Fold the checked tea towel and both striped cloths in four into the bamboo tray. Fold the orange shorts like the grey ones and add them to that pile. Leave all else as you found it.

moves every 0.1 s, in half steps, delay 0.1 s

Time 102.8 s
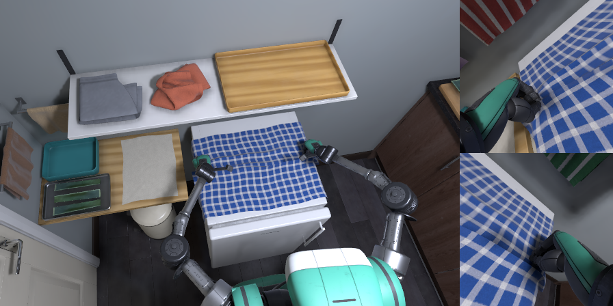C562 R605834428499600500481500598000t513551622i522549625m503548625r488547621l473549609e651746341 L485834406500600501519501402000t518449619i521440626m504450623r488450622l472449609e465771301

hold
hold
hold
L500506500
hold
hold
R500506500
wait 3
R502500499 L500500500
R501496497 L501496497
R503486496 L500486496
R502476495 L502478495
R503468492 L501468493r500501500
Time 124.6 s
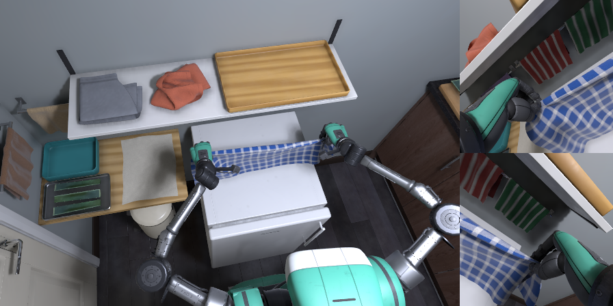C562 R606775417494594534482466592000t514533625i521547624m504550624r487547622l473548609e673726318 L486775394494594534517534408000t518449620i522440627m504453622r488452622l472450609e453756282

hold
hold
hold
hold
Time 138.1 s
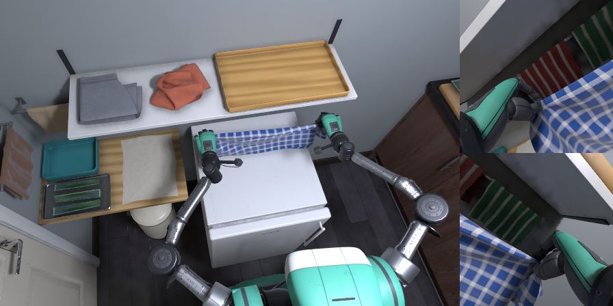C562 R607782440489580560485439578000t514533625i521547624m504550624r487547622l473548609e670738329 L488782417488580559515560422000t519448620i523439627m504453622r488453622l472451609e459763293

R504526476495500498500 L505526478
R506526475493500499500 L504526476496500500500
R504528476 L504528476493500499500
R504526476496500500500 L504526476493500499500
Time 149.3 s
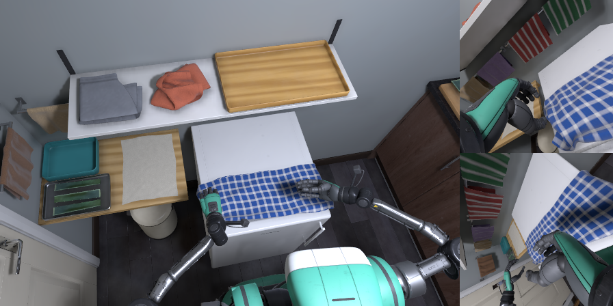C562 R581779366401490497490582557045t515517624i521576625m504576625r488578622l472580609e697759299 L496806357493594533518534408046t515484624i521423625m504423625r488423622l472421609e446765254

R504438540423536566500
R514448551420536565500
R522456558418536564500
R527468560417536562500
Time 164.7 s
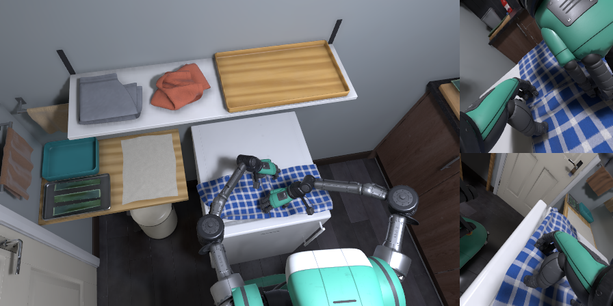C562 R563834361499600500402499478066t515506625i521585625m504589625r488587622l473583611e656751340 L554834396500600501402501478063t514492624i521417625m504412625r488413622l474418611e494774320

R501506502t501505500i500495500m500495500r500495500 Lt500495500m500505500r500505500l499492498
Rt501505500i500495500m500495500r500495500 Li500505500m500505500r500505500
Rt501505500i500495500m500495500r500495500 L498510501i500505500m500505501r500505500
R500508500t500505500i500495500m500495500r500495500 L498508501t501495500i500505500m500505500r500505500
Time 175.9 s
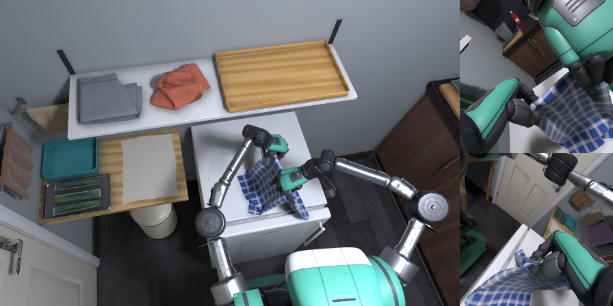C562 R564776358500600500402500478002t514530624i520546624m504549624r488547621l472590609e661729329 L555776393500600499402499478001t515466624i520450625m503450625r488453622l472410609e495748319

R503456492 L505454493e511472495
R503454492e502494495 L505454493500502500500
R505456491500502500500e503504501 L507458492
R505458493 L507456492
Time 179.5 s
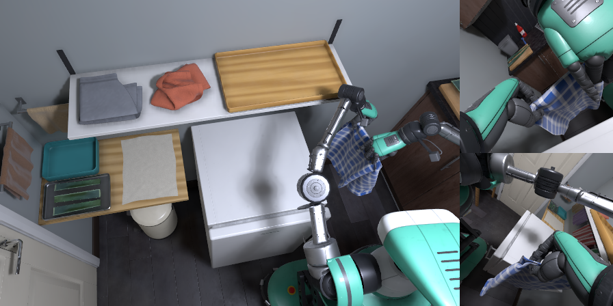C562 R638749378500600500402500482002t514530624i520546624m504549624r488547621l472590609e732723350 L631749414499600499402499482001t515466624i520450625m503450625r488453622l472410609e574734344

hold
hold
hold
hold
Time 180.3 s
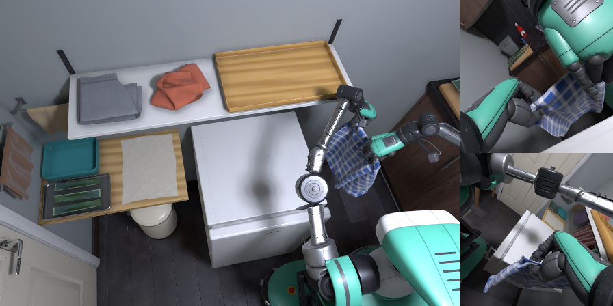C562 R637748378500600500402500482002t514530624i520546624m504549624r488547621l472590609e732723350 L630748414500600500402499482001t515466624i520450625m503450625r488453622l472410609e574734344

R500506500 L500506500
R500514500 L500514500
R500524500 L499524498
R500530500 L499530498
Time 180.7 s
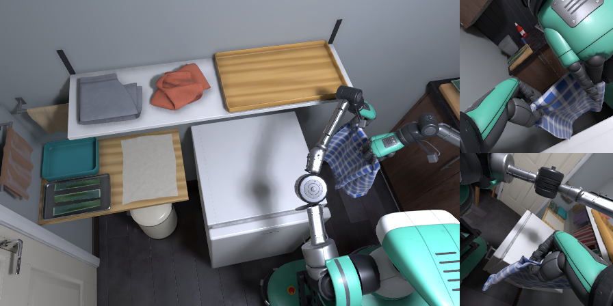C562 R637750378500600500402500482002t514530624i520546624m504549624r488547621l472590609e732723350 L630750414499600500402499482001t515466624i520450625m503450625r488453622l472410609e573735345

R501538497 L500540500
R499544498 L500546500
R500550500 L500550500
R500550500 L500548500
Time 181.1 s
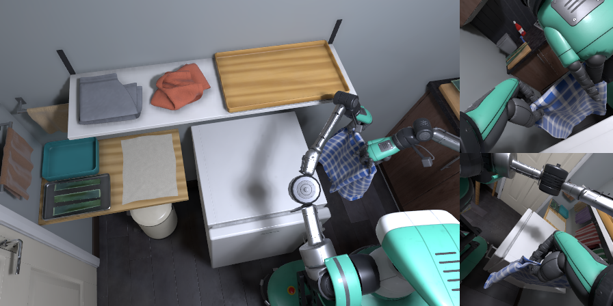C562 R637759378500600500402500482002t514530624i520546624m504549624r488547621l472590609e735726350 L630759414499600500402499482001t515466624i520450625m503450625r488453622l472410609e567741345

R502548499 L499548498e477520498
R502548499 L501548497e479520499
R499550498 L500548500e481522498
R499550498 L500550500e485526501
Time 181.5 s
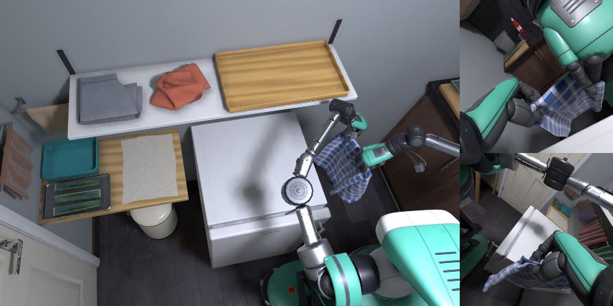C562 R637768378500600500402500482002t514530624i520546624m504549624r488547621l472590609e736729351 L630768414499600500402499482001t515466624i520450625m503450625r488453622l472410609e564744345

R500548500 L500550500501502497500e485520501
R500548500 L500546500e487518500
R500550500 L499550498500500500500e490522503
R500550500 L500548500
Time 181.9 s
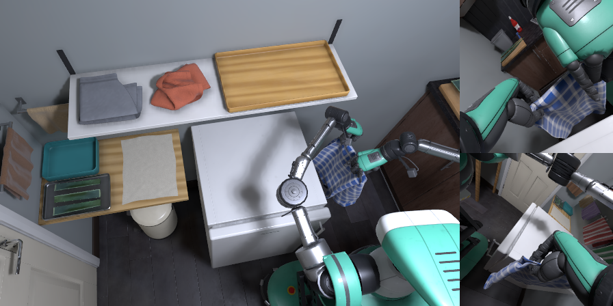C562 R637779378500600500402500483002t514530624i520546624m504549624r488547621l472590609e737732352 L630779414500600500401500483001t515466624i520450625m503450625r488453622l472410609e561749345

R499550503 L499550503
R499550503 L499550503
R499548503 L499550503
R500548504 L498550505
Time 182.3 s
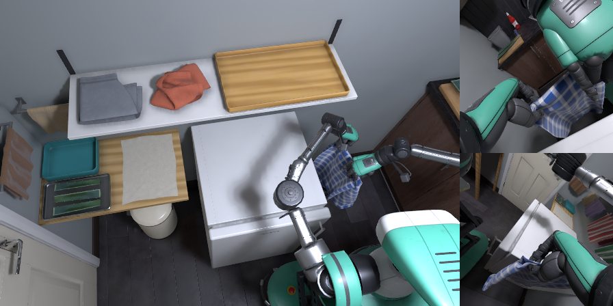C562 R637790378500600500402500483002t514530624i520546624m504549624r488547621l472590609e737735354 L630790414500600500401500483001t515466624i520450625m503450625r488453622l472410609e559754345

R498548505 L498548505
R496548506 L499548507
R497546508 L497548508e501516502
R498546510 L498546510
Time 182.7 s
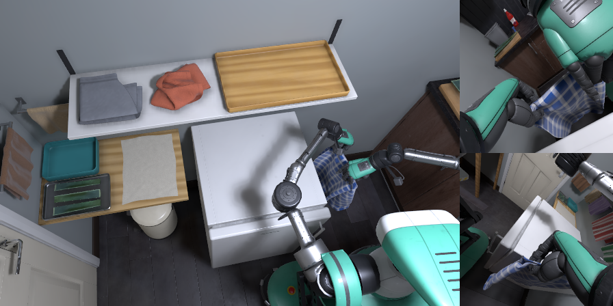C562 R636800380500600500402500482002t514530624i520546624m504549624r488547621l472590609e736738356 L629800415500600500401500483001t515466624i520450625m503450625r488453622l472410609e559759346

R498544514 L496544515
R495542518 L497542517
R495538518 L495538518
R495532518 L495530518
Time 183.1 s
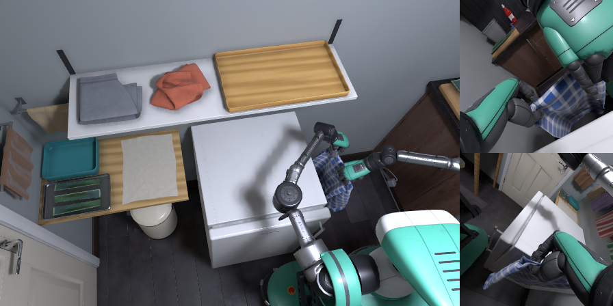C562 R636811383500600500402500482002t514530624i520546624m504549624r488547621l472590609e733742360 L629811419500600500401500483001t515466624i520450625m503450625r488453622l472410609e562765347

R496522515 L496522515
R498514510 L498514510
R499506503 L498508505
R500502500
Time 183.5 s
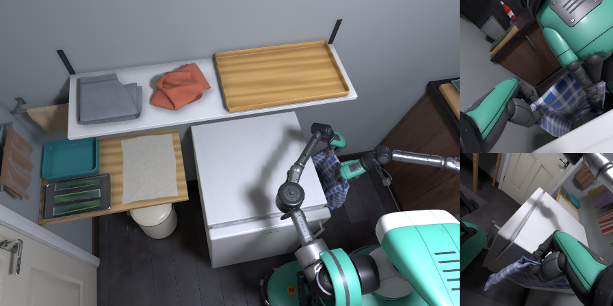C562 R635816386500600500402500482002t514530624i520546624m504549624r488547621l472590609e732744361 L628816422500600500401500483001t515466624i520450625m503450625r488453622l472410609e564766348

hold
hold
R500498500
hold
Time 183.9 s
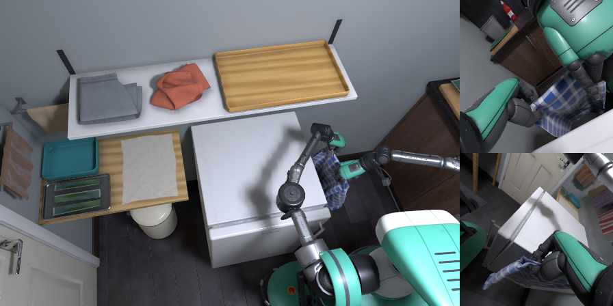C562 R635816386500600500402500483002t514530624i520546624m504549624r488547621l472590609e732744361 L628816422500600500401500483001t515466624i520450625m503450625r488453622l472410609e564767348

B500502500
B500508500
L499498498 B500517500
B500527500
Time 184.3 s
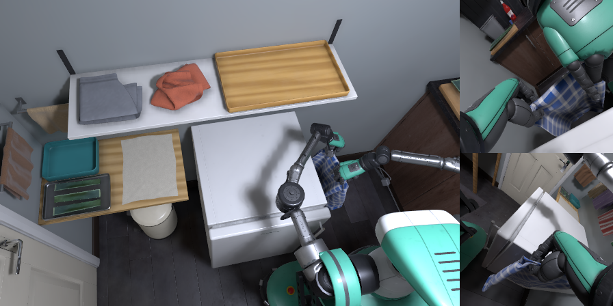C562 R633816385500600500402500483002t514530624i520546624m504549624r488547621l472590609e729744360 L626816421499600500401499483001t515466624i520450625m503450625r488453622l472410609e561767347

B500536499
B501544499
B501551499
B501557500
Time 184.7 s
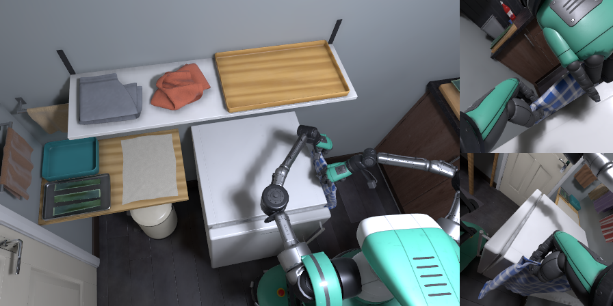C562 R618816382500600500402500483002t514530624i520546624m504549624r488547621l472590609e717744358 L611816418500600500401500483001t515466624i520450625m503450625r488453622l472410609e549767345

B500562500
B500565499
B500567499
B501567499
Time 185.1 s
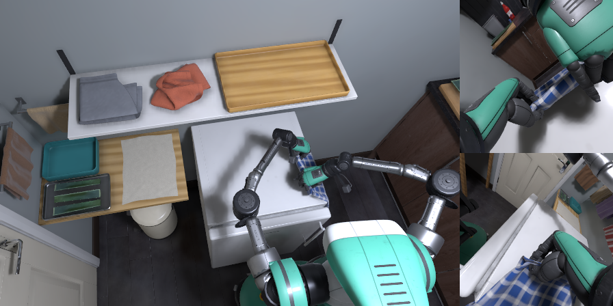C562 R592816377500600500401500483002t514530624i521546624m504549624r488547621l472590609e692744353 L585816413500600500401500483001t515466624i520450625m503450625r488453622l472410609e524767340

B501565500
B501562499
B500558499
B500553499
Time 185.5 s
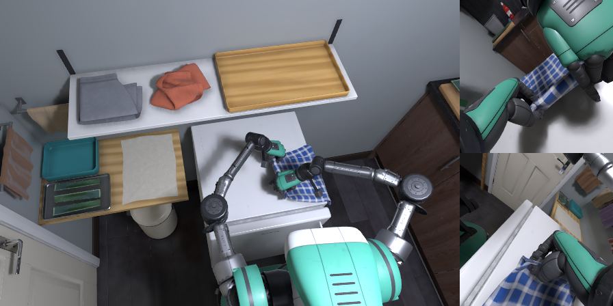C562 R565816373500600500401500483002t514530624i521546624m504549624r488547621l472590609e665744348 L558816409500600500401500483001t515466624i520450625m503450625r488453622l472410609e497767335

B500546500
B501539500
B500530500
B500520500
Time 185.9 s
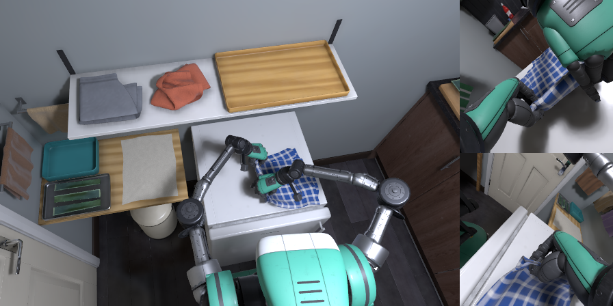C562 R547816369501600501401501483002t514530624i521546624m504549624r488547621l472590609e646744344 L540816405500600500401500483001t515466624i520450625m503450625r488453622l472410609e478767332

B500510500
hold
hold
hold
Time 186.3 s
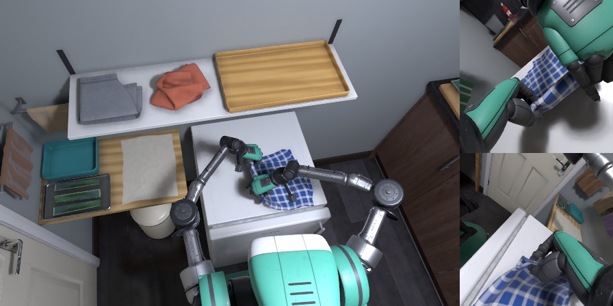C562 R544816368500600500401500483002t514530624i521546624m504549624r488547621l472590609e640744343 L537816404500600500401500483001t515466624i520450625m503450625r488453622l472410609e472767331

hold
hold
hold
hold
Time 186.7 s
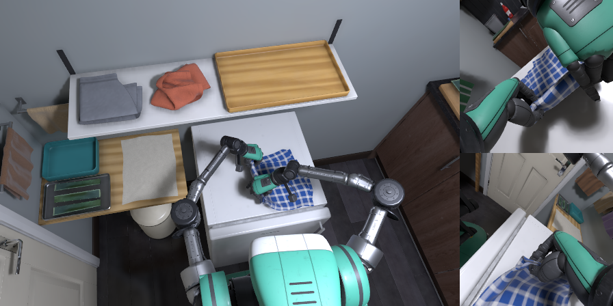C562 R544816368500600500401500483002t514530624i521546624m504549624r488547621l472590609e640744343 L537816404500600500401500483001t515466624i520450625m503450625r488453622l472410609e473767331

hold
R497502499 L497502499
R492506497 L492506497
R488510497 L488510497
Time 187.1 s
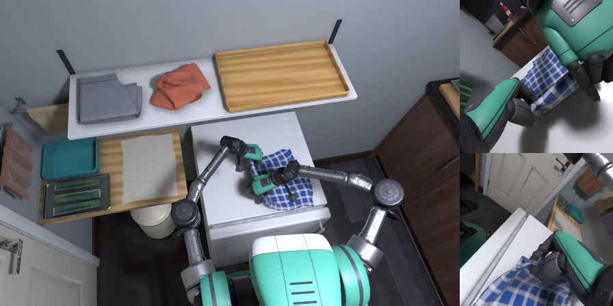C562 R543816368500600500401500483002t514530624i521546624m504549624r488547621l472590609e640744343 L537816404500600500401500484001t515466624i520450625m503450625r488453622l472410609e472767331

R486514498 L485514496
R482518495 L482518495
R480522494 L479522497
R478522495 L476522496
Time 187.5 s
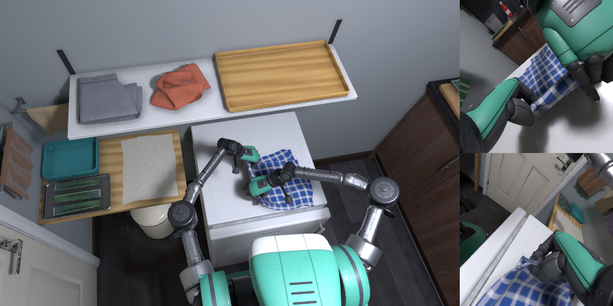C562 R539820368500600500401500483002t514530624i521546624m504549624r488547621l472590609e636745345 L533820403500600500401500484001t515466624i520450625m503450625r488453622l472410609e469769329

R476522496 L476522496
R477522493 L478522495
R477522493 L478524495
R478522495 L476522496
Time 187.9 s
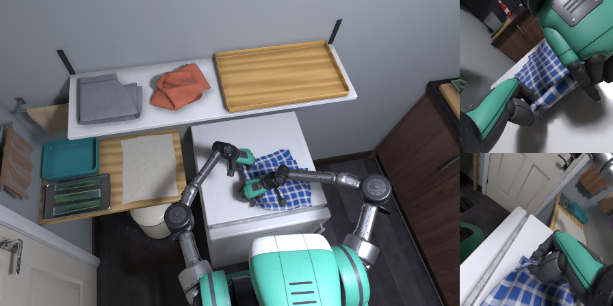C562 R535825367501600500401501483002t514530624i521546624m504549624r488547621l472590609e632745347 L528825403500600500401500483001t515466624i520450625m503450625r488453622l472410609e467771328

R476522496 L476522496
R480520494 L478520495
R483516497 L482516495
R488510497 L488510497
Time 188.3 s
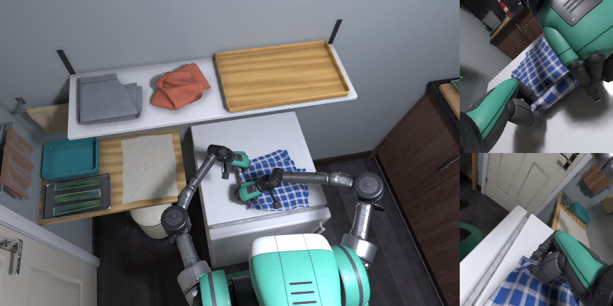C562 R530829366500600500401501483002t514530624i521546624m504549624r488547621l472590609e627747350 L523829402500600500401500483001t515466624i520450625m503450625r488453622l472410609e464774327

R492506497 L492508497
R495504498
hold
hold
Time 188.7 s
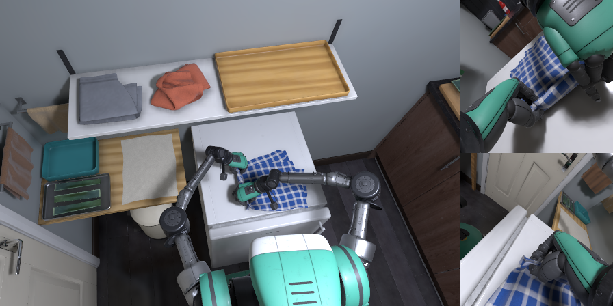C562 R529831366500600500401500483002t514530624i521546624m504549624r488547621l472590609e625747351 L522831401500600500401500483001t515466624i520450625m503450625r488453622l472410609e463775326

R502498499498500501500
hold
hold
Ri500496498m500499500l501500500 L497498499t500490497
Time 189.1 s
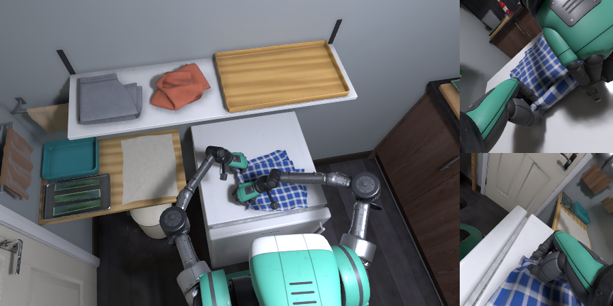C562 R529830366500600500401500483002t514530624i521546624m504549624r488547621l472590609e626748351 L522831401500600500401500484001t515466624i520450625m503450625r488453622l472410609e463774326

Rt501503499i501505501m500507501r499508502l501499500 L496498500t500498499i501497501m500494501r499492502l500501500
Rt501491501i501522504m500521502r498524503l501496501 L496500500t500512501i501483502m500482502r498481502l500504501
Rt501482501i500531502m500531502r499534502l500496500 L495500498t500521501i500474501m501472501r498470500
Rt500481501i499528500m500524500r500526499l500495500 L495500498t500521500i500474499m501479499r498471500l501504500
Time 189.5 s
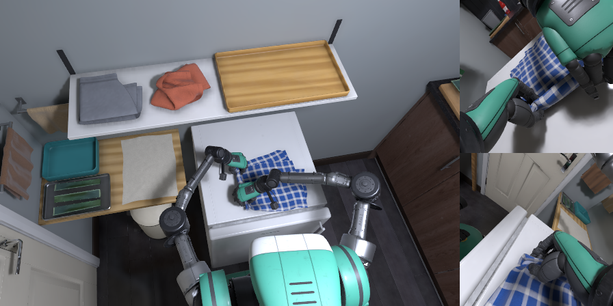C562 R529830366500600500401500483019t515527624i522559627m504562626r486562624l472588609e626748351 L521831401500600500401500483016t515471624i521441627m503439626r487440623l472412610e463774326

Rt500488500i499517498m500514499r500512498 L496498497i500483499m501485499r501483499l501503500
R500496500r501504498l500499500 L497496499i500492499r501494499
R500492500r501502499 L497492499t500502500m500496500r502499499
R500490500 L497488499e496488500
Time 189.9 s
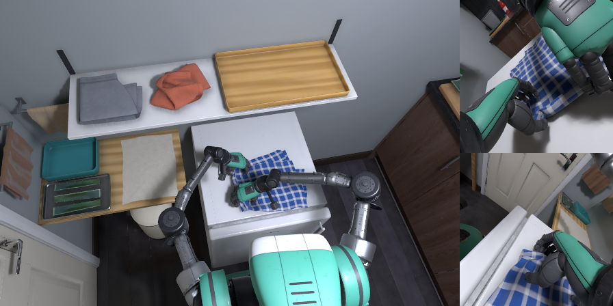C562 R529830366500600500401500483055t515512625i521582626m504582626r487581622l472584609e626748351 L520830401500600500401500483054t515488624i521419626m504419625r487419622l473416610e462774325

R500490500 L499488498
R499490498 L497490499
R499490498 L497490499500498500500
hold
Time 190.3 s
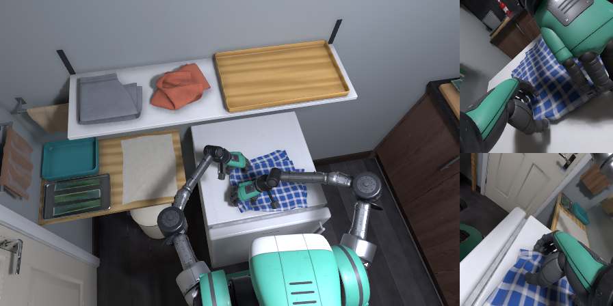C562 R529828366500600500401500483056t515511625i521582626m504582626r487582622l472584609e626747350 L520828401500600500401500483055t515489624i521419625m504418625r488418622l473416610e461772325

R502496499
hold
hold
R502490499t500498500i500503500m500503500r500503500l500503500 L500490500t500502500i500497500m500497500r500497500l500497499
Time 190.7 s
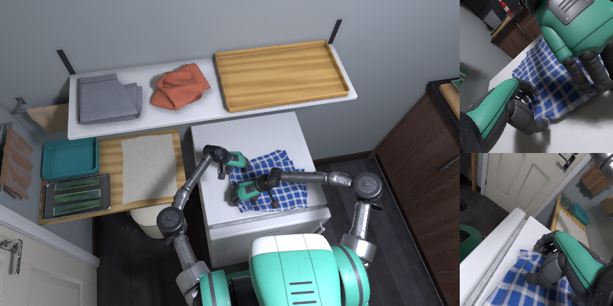C562 R529827365500600500401500483056t515511625i521582626m504582626r487582622l472584609e626747350 L520828401500600500402500483055t515489624i521419625m504418625r488418622l473416610e461772325

R504480500t500495500i500505500m500505500r500505500l501502500 L497480499500498500500t500505500i500495500m500495500r500495500l500495500
R507466501t500496500 L496468500
R512458501l501501500 L493460499500496500500
R519452502 L488452499500494500500t500501500
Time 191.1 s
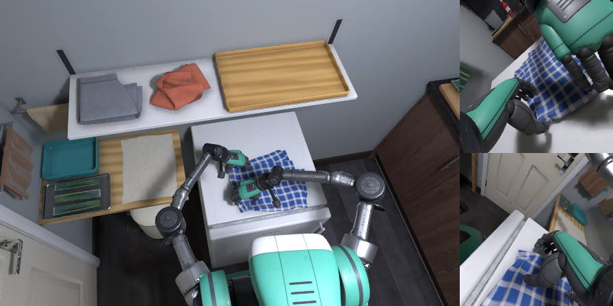C562 R530823366500600500401500483064t515508625i521587626m504587626r487587622l473586609e628745349 L519823401500600500402500482064t515493624i521414626m504414625r488413622l472411609e460771325

R526450503502502499500l500502500 L485450496500492500500
R532456502502510499500 L480454492500486500500
R538462504500518500500l500501500 L477458489500480500500e465472477
R546468504500524500500 L472464483500476500500
